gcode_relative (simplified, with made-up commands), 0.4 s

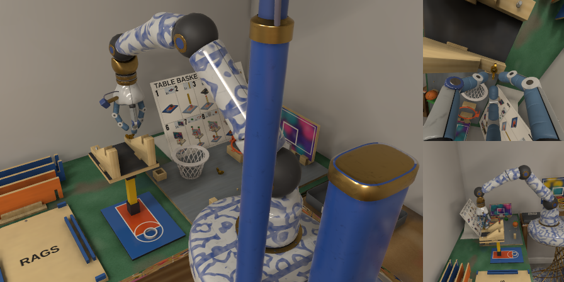R 570 135 1046, -1 -1 -100, 99 -14 -1, 21, tips 0 -19 146, 16 10 146, -16 9 146. Base. Camera -461 493 1657, 72 -45 -53, -52 -85 1

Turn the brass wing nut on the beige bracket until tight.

G91 G1 X5.2 Y6.8 Z-0.4 A0.6 B0.1 C50.6 S21.1
